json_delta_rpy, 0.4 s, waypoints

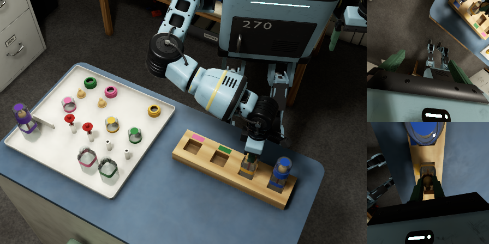R 483 -33 921, 0 0 -100, 98 -19 0, 23. L 274 207 1196, 0 0 -100, 0 -100 0, 110. Base. Camera 1187 -163 2019, -59 -7 -81, -12 99 0

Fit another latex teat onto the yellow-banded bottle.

{"right": {"position": {"x": -0.2, "y": 0.2, "z": 0.0}, "grip": 0.34}, "left": {"position": {"x": -0.8, "y": -0.3, "z": 0.3}, "rotation": {"roll": 0.0, "pitch": -0.1, "yaw": 0.0}}}
